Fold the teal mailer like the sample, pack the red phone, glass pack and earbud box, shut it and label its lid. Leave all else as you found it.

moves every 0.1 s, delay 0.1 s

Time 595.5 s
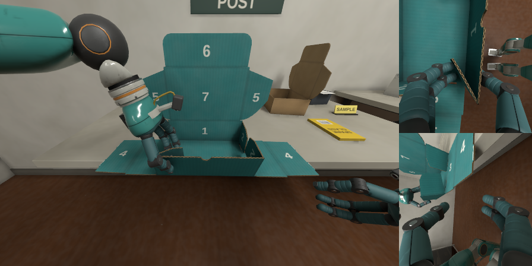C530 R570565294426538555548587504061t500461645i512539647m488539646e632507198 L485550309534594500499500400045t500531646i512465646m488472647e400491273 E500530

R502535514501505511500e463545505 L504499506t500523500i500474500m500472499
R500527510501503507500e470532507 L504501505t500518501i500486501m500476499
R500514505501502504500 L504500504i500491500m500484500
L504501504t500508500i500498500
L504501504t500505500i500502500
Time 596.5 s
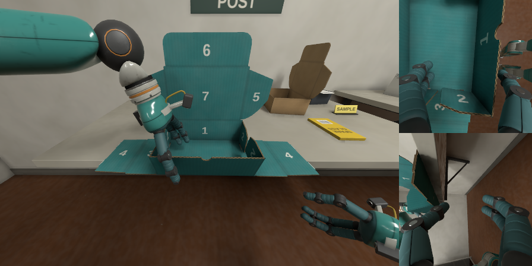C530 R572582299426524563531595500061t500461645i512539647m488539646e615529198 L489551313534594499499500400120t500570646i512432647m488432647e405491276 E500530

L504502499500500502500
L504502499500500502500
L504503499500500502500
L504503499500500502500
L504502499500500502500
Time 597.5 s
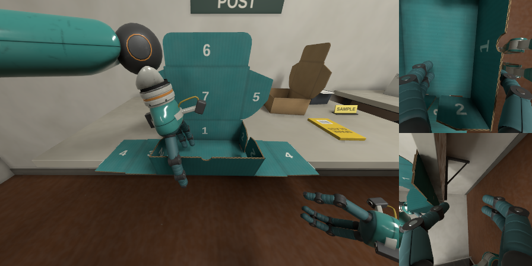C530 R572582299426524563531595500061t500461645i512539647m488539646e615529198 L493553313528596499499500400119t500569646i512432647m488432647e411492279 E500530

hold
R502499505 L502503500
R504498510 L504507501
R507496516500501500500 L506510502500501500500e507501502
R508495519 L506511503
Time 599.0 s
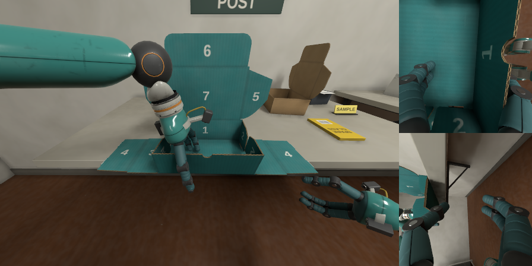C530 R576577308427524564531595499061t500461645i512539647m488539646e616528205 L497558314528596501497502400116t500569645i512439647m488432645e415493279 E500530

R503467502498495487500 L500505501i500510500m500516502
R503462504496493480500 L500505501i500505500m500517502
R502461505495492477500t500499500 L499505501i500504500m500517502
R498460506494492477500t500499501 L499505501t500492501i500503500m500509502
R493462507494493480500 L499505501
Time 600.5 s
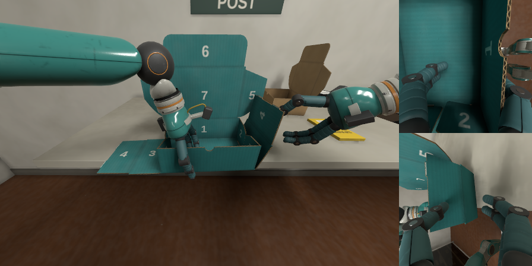C530 R553536325430556544562579498062t500459645i512539647m488539646e633486236 L497558319528596502497502400083t500553647i512461647m488445646e417493280 E500530

R465500511t500499500 L499506499i500504499
R465504507500500498500 Lt500496499i500504499m500513501
R469508503500500492500 Lt500496499m500513501
R475510501500500485500t500500501 Li500503500m500514501
R482515500499500479500 Lt500497500
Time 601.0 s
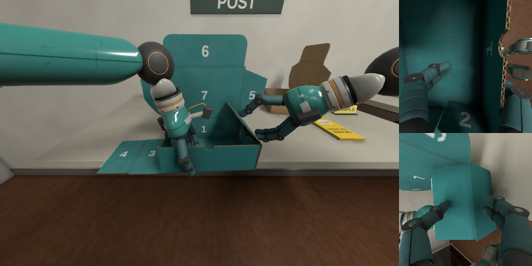C530 R535538329434561544567574498062t500459645i512539647m488539646e626487249 L497558320528596502497502400074t500548646i512466646m488447645e417493280 E500530

R489520501499501477500 Li500503500m500515501
R495522501500501484500 Lt500499500i500501500m500514501
R498520501500500493500e492506508 Lm500513501
R500514500 Lt500501500
Rt500501500 Li500499500
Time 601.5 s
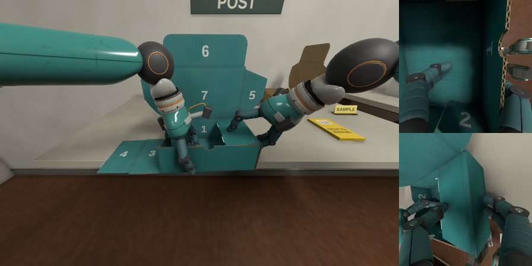C530 R532546329452576544584554498064t500459646i512539647m488540646e618487258 L497558320528596502497502400071t500546646i512468646m488448645e417493281 E500530

Rm500498501 Lt500502500m500512501
hold
R500503501499500499500i500496500m500499500
R501506506500499496500t500500499i500495500 Lt500501500
R501509511501497493500 Li500499500
R502509513502497489500i500495500
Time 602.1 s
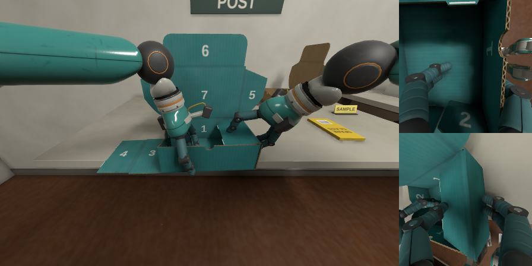C530 R532547330454577544585552499063t500458645i512537647m488540647e617487260 L497558320528596502497502400074t500548646i512467646m488448645e417493281 E500530

R503508511502498486500t500501500i500495500
R502506506502500485500t500501501i500495500m500501500 Lm500511501
R501505502502501483500i500495500
R500503500502501482500t500501501i500495500
R499503500502501483500i500495500e482507511
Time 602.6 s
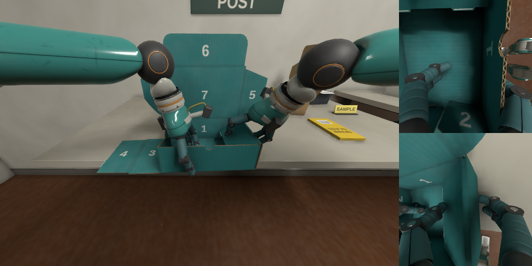C530 R533550334472584546595530503061t500457645i512530647m488540646e610487266 L497558320528596501497502400074t500549646i512466646m488448645e417493281 E500530

R500504500502500486500i500495500
R502504500502500490500t500501500i500495500e489510504
R502504500502500491500t500500499i500495500e491510502
R501504500503500492500t500500499i500495500e492511501
R502504500505501494500t500501500i500495500e496515496
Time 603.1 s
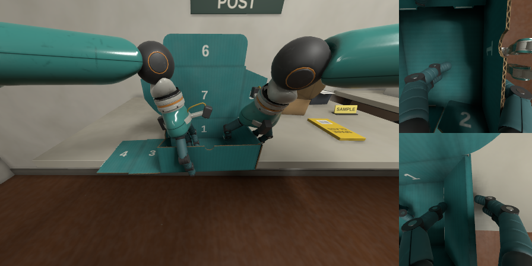C530 R533552334493586550600506504058t500457645i512523647m488540646e603491270 L497558320528596501497502400075t500549646i512466646m488448645e417493281 E500530

R503505499508501497500t500501500i500495500e501520490
R504505498511500499500i500495500e505524485
R504504498512500500500i500495500e506526482
R503504498512500500500i500495500e505526481
R503503499511500500500i500495500e504523482
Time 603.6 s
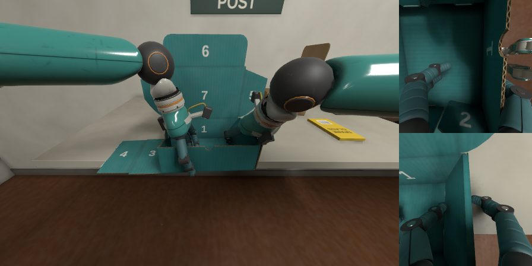C530 R535553334498578563600500503055t500456645i512516647m488540646e604501265 L497558320528596501497502400075t500549646i512466646m488448645e417493280 E500530

Rt500506500i500496499m500496500
Rt500519498i500489495m500486499
Rt500530494i500482491m500478496
Rt500530492i500480489m500478495
Rt500525492i500474488m500479494
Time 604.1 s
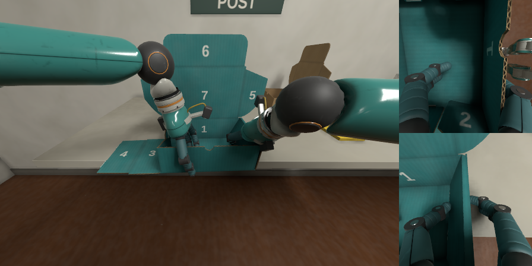C530 R536554333498571570600500503033t500469644i512511645m488529645e605507260 L497558319528596501497502400074t500549646i512466646m488448645e417493280 E500530

Rt500516495i500471488m500484496
Rt500513496i500472488
Rt500513496i500470486m500492499
Rt500515495i500474488 Lm500511501
Rt500512496i500478490m500499501 L501504498497499500500t500496500i500502500m500513501
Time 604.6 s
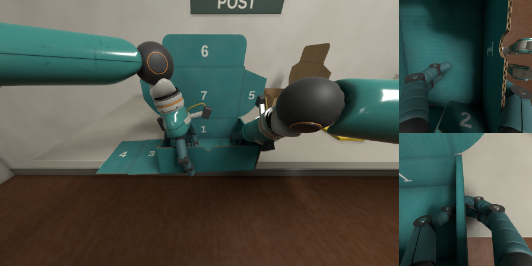C530 R536554334499571570600499502005t500484642i512504646m488507640e605507260 L497558319528596501497502400074t500549645i512466646m488449645e417493280 E500530

Rt500508497i500481491m500502501 L501501499497498500500t500494500i500503500m500515501
Rt500505498i500482492m500503502 L502494500497497500500
Rt500504499i500484493m500504502 L502487499498496500500i500503500
R498501499500499500500t500503499i500485493m500505502 L502477496499497500500t500494500i500505500m500507500
Rt500505499i500484492m500502501 L500472492t500493500i500506500m500506500
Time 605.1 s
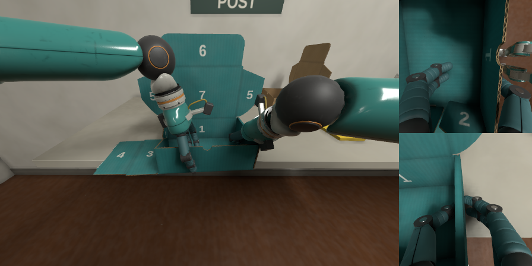C530 R536553333498571570600500502007t500481644i512502647m488509642e604507260 L498555319527596501502501400062t500545646i512469646m488462646e417492281 E500530

Rm500501501 L500469493t500492499i500507499m500507499
Rm500501501 L500469497t500499500i500500501m500500501
Rt500506499 L500474502500498497500t500495500i500503501m500504501
L501485504500498496500t500495501i500503501m500504501
Lt500495500i500505500
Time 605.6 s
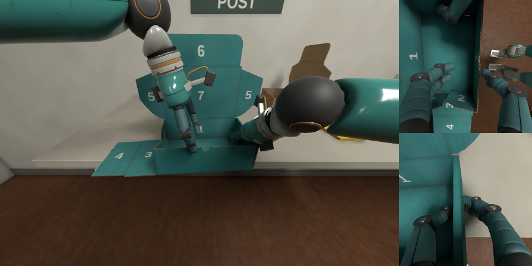C530 R535553333498571571600500503009t500480644i512501647m488511644e604507260 L498539317529596502504501400050t500538645i512474646m488467647e415485282 E500530

L500501500t500495500i500505500m500506500
Lt500495500i500505500m500506500
R500500500 L500500500t500495500i500505500m500506500
R501501500 L500495502501499497500t500495500i500505500m500506500
Re500506495 L500490505501498494500t500495500i500505500m500506500
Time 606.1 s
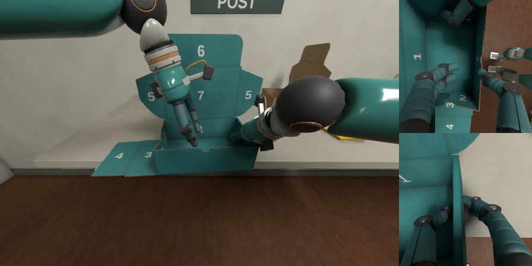C530 R535553333498571570600500503010t500480645i512501647m488512644e604507260 L498538318530595502505500400034t500530646i512481647m488476647e414485282 E500530

R501502499 L501491511502494485500t500495500i500505500m500506500
R501502499 L503493518504490476500t500495500i500505500m500506500
L503496521505488471500t500495500i500505500m500506500
L504495522506488471500t500495500i500505500m500506500
L508497518505490476500t500495500i500505500m500506500
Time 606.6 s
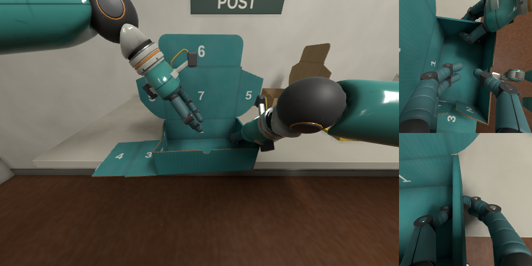C530 R536553333498571571600500503010t500479645i512501647m488512644e605509259 L500533325559580513519502402019t500522646i512488647m488484647e405492275 E500530

L513499513504493483500t500495500i500506500m500506500
L518501509503496489500t500495500i500505500m500506500
L519502508503497492500t500495500m500506500
L520502507503497493500t500495500
L520503506502498493500t500495500
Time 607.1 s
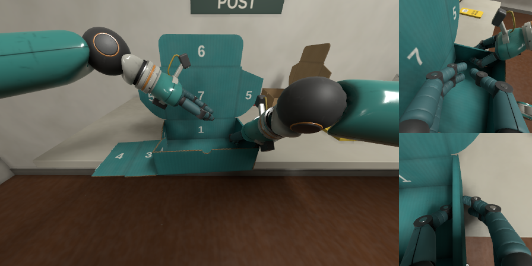C530 R536553333498571571600500503010t500479645i512501647m488512644e604509259 L507532333577558526531501405004t500515646i512495647m488493647e405504270 E500530

L520502506502498493500t500495500m500502499
L520502506503498493500t500495500
L520502506503498493500t500495500
L520502506503498493500t500497499i500503499m500503499e514509501
L520502506503497494500t500494497i500506498m500506498
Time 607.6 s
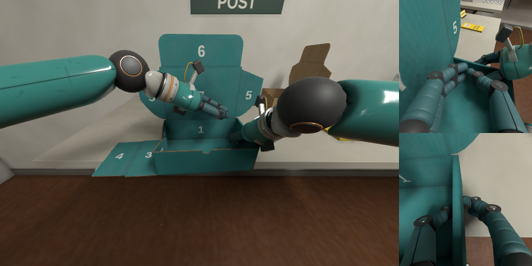C530 R536553333498571571600500503010t500479645i512501647m488512644e604509259 L518533336583546531535500406000t500508646i512496647m488496646e413511269 E500530

L520503506503497494500t500491495i500508496m500508497
L520502506502498493500t500492496m500506497
L519502507502498493500t500499499i500501499m500500499
L516501506502498494500
L513501504502498496500
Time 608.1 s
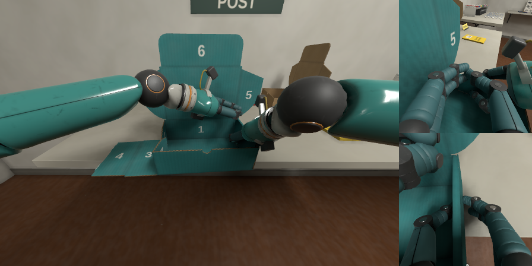C530 R536553333498571571600500503010t500479645i512501647m488512644e604509259 L529533339587534537539500408000t500506644i512498646m488498646e422515269 E500530

L507501502i500501500m500501500
L502501501501500499500
hold
hold
L499502501499498500500
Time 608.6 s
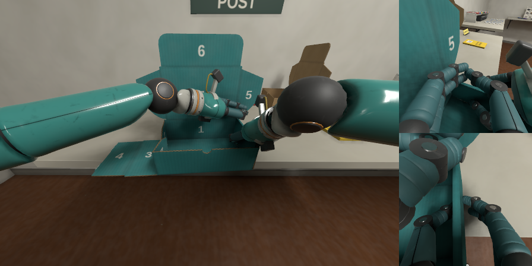C530 R536553333498571571600500503010t500479645i512501647m488512644e604509259 L533533341588529539540500408000t500507644i512497646m488497646e426517269 E500530

L497504503499497500500
L497507502
L499510501
L500511500
L500511500
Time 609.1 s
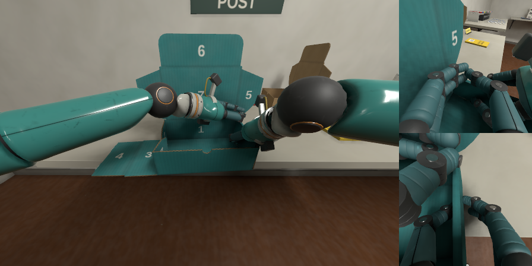C530 R536553333498571571600500503010t500479645i512501647m488512644e605509259 L532536341587529541543500410000t500507644i512497646m488497646e426518268 E500530

L500510500
L500513500
hold
hold
hold
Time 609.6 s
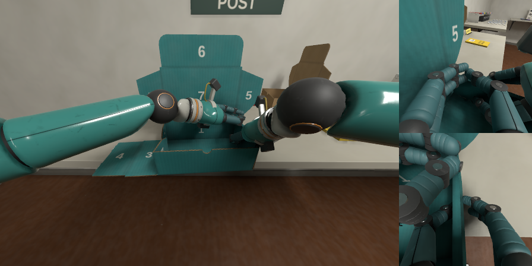C530 R536554333498571571600500503010t500479645i512500647m488512644e605509259 L532538342587528541543500410000t500507645i512498646m488499645e427519267 E500530

L500515499
L501518499
L501521498
L500523498
hold
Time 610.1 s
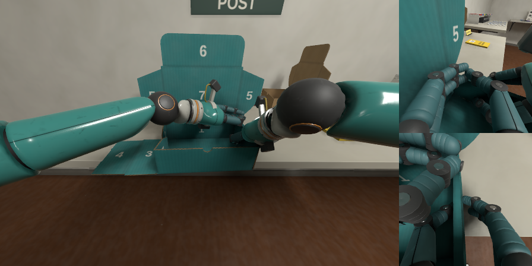C530 R536554333498571571600500503010t500479645i512500647m488512644e605509259 L532538342587526542543500410000t500507645i512498646m488499644e428520267 E500530

hold
Rt500505498i500490495
Rt500502499i500497498
Rt500499500i500501500m500501500
Rt500498500i500502500m500502500
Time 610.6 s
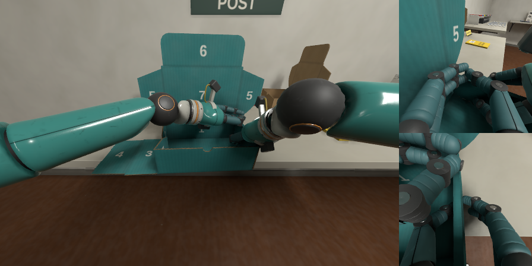C530 R536554333498571571600500503011t500478645i512501647m488512644e605509259 L532538343587525542543500410000t500507645i512498646m488499644e428520267 E500530

Rt500496500i500503500m500504500 L499523498
Rt500495500i500504499m500505500
Rt500492500i500518499m500511501
Rt500495500i500521499m500509502
Rt500499500i500518500m500507502
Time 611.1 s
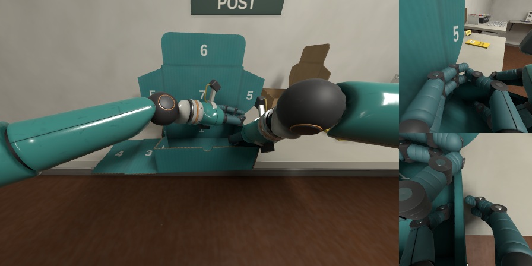C530 R536554333498571570600500503027t500471645i512511646m488519644e605509259 L532538343587526542543500410000t500507645i512498646m488499644e428520267 E500530

Rt500503500m500504501
Rm500502501
hold
L499522498
Rm500501500 L499519498
R500499502 L499513498t500499499
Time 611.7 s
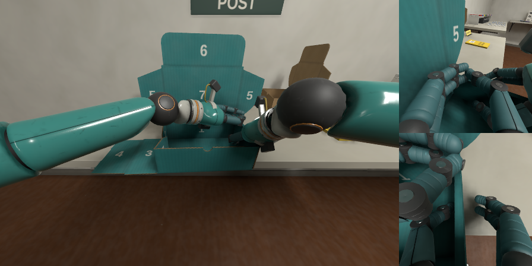C530 R536554333498571571600500503035t500473645i512525646m488525646e605509259 L532538343587526542543500410000t500507645i512498646m488499644e428520267 E500530

R500492502e500502498 L499504498
R501483501e499505496 L498494498498500503500m500499501
R500472499e497506496 L493487497498501504500t500498500m500500501
R499464498e495506498 L485482494498502506500
R500465498e494505499 L470487489496503510500m500501500e469479505
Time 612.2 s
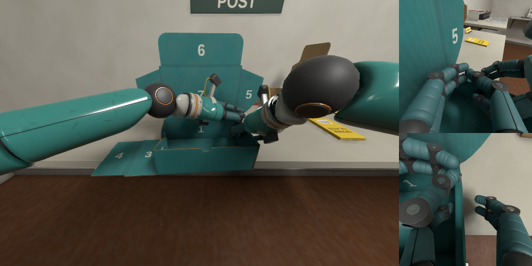C530 R536546333498571571600500503035t500473645i512525646m488526646e604510258 L531535341586531540542500409000t500507644i512498646m488498646e424517268 E500530

R500474497e496500502 L457496484493504514500
R500483500 L451500482492506517500
R500497499 L453497483493506516500
L459498485494505514500
L468499488495504511500
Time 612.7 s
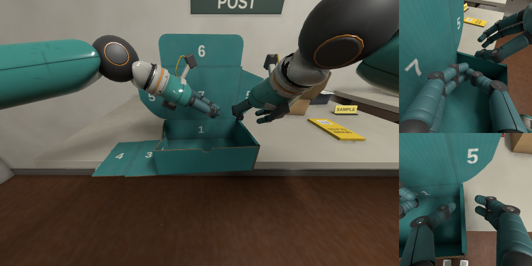C530 R536533332498571571600500503035t500473645i512525646m488526646e602511259 L509531334578555530535501406000t500507645i512498646m488498646e406504270 E500530

L482500493496502506500
L494501498498501502500
hold
hold
hold
